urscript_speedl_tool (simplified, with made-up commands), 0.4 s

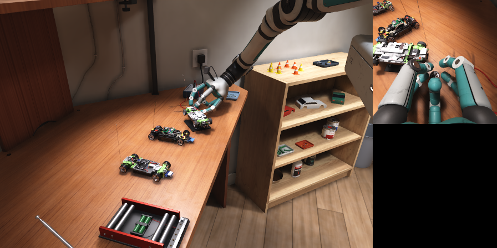R 40 450 1003, -72 59 -36, 16 66 74, 25, tips 0 -18 147, 27 -9 147, 13 18 147, 13 -17 93, -21 -7 147. Camera 475, 0 46 89, 100 1 0

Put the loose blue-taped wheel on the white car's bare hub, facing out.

speedl(in_tool([-0.007, 0.010, 0.013, 0.00, 0.00, 0.00]), a=5)
rq_move(217)
set_thumb([0.000, 0.000, 0.000])
set_index([0.000, 0.000, 0.000])
set_middle([-0.007, -0.003, -0.001])
set_ring([0.000, 0.000, 0.000])
set_little([0.007, 0.005, -0.001])
